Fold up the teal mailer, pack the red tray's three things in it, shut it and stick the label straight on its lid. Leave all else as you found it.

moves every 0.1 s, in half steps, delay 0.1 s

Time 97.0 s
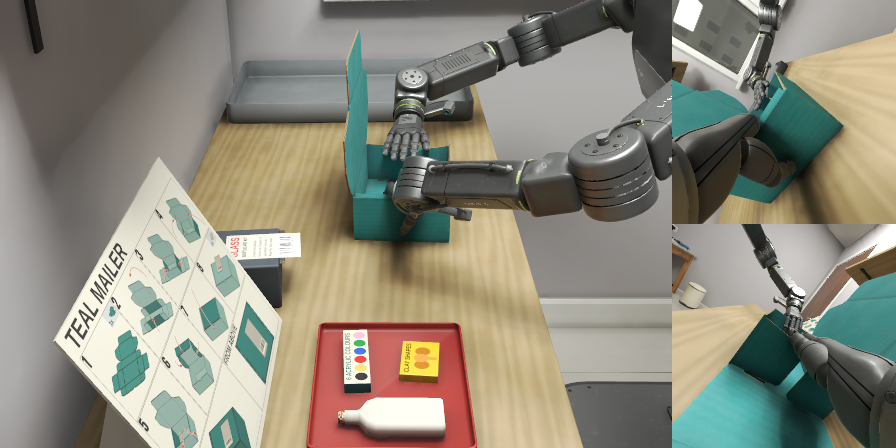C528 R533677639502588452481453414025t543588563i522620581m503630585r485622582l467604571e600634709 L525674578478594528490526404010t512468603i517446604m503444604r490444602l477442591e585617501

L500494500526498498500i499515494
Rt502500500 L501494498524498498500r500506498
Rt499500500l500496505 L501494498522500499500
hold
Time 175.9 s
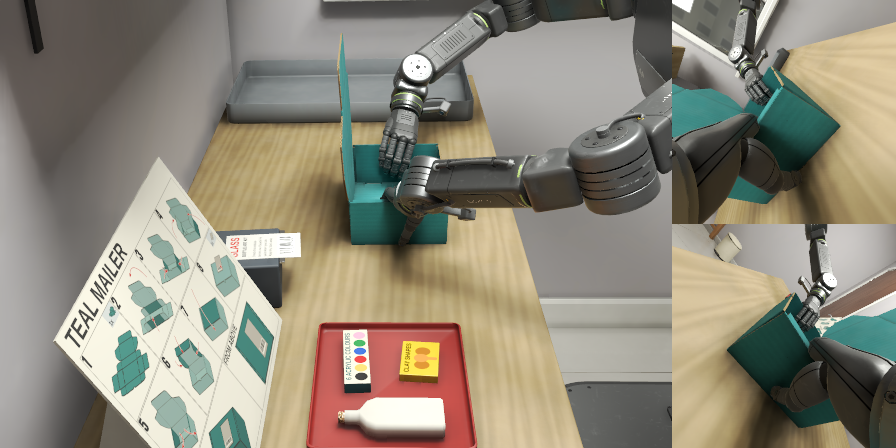C528 R525675637474594477499476403007t513530603i517549604m503551604r489551602l477557592e590614709 L524676577476595521499521402027t513481604i518441605m504441605r489440602l477438591e585614501

hold
hold
R497510501t501516494i499493498l501497499
R497516501
R499522502500500500500
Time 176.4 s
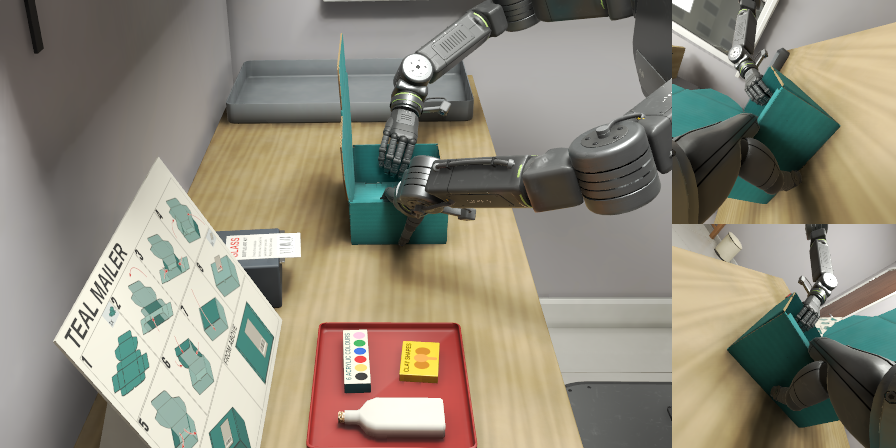C528 R525675637474594478499476403006t513531604i518548604m503550604r490551602l477556592e590614709 L524676576476595521499521402027t513481604i518441605m504441605r489440602l477438591e585614501

R499526502
R499526502504500499500
R499526504504502499500t502516494i500492497m501496499r500498500l500501501
R499526504506502500500
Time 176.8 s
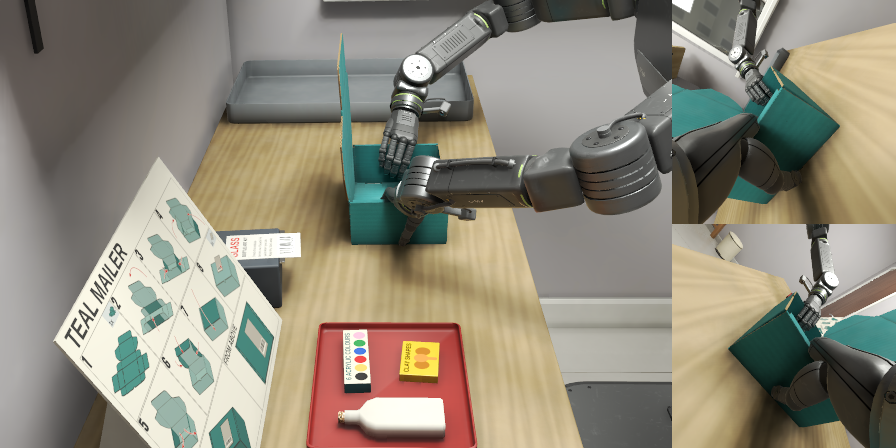C528 R525676637474594478499477403005t512531603i517548605m503550604r490551602l477555591e590614709 L524676576476595521499521402027t513481604i518441605m504441605r489440602l477438591e585614501

R499528504
R499528504504500499500
hold
hold
